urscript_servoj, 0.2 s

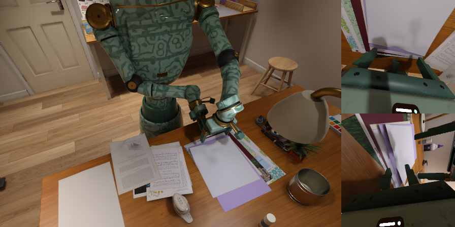R joints 32 -10 -72 68 -16 -81 15, 491 115 43, 87 4 -49, 49 2 87, 37. L joints 65 8 -54 51 95 -122 -102, 556 121 84, -19 -2 -98, 6 -100 1, 109. Torso joints 323. Base. Camera 976 -188 695, -70 19 -69, 29 96 -3
servoj([0.5653, -0.1804, -1.2589, 1.1930, -0.2791, -1.4092, 0.2629]) # right
rq_move(168) # right
servoj([1.1320, 0.1343, -0.9338, 0.8857, 1.6564, -2.1359, -1.7763]) # left
rq_move(3) # left
set_torso([0.323])
set_base([0.000, 0.000, 0.0000])

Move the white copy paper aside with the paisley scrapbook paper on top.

servoj([0.5569, -0.1531, -1.2545, 1.2288, -0.2761, -1.4130, 0.2546]) # right
servoj([1.1333, 0.0775, -0.9506, 0.8080, 1.5390, -2.0075, -1.8636]) # left
rq_move(15) # left
